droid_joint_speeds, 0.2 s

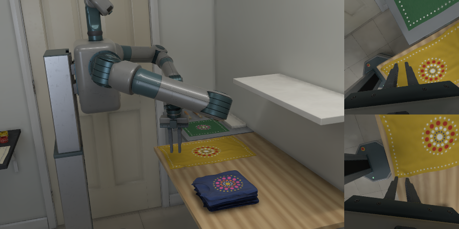R joints 72 31 -103 136 -118 86 40, 361 -103 91, 0 0 -100, 93 -37 0, 26. L joints 83 38 -110 127 69 -75 -18, 444 158 97, 1 0 -100, 93 -37 1, 24. Torso joints 780. Base. Camera -31 -1631 764, 23 92 -30, 97 -26 -5

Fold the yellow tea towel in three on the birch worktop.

[0.01, -0.03, -0.08, 0.01, -0.05, -0.04, -0.36, 0.80, -0.14, 0.00, 0.01, 0.24, -0.17, -0.12, 0.68, 0.81, 0.000, 0.000, 0.000, 0.00]
